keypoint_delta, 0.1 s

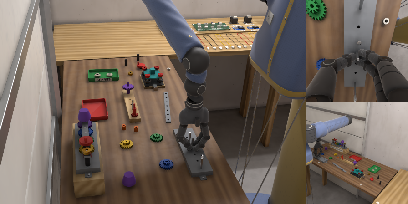R 170 870 1186, 4 100 5, 98 -5 19, 2, tips 0 -14 177, 15 13 179, -15 8 177. Base. Camera 915, 1 50 87, 100 -2 0

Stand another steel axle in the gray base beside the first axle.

R500500500486501497514499503t500493500i500508500m500510501
